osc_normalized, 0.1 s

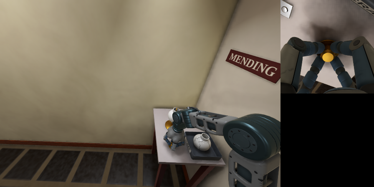R 422 -27 24, 0 0 -100, -97 25 0, 23, tips 0 -20 156, 22 0 156, 0 22 156, -20 0 156. Base. Camera 29 168 694, 83 5 -56, 6 -100 0

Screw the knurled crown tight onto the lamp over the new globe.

[0.000, 0.000, 0.022, 0.000, 0.000, 0.000, 0.90, 0.000, 0.000, 0.000, 0.000, 0.000, 0.000, 0.000, 0.000, 0.000, 0.000, 0.000, 0.000, 0.000, 0.000, 0.000]
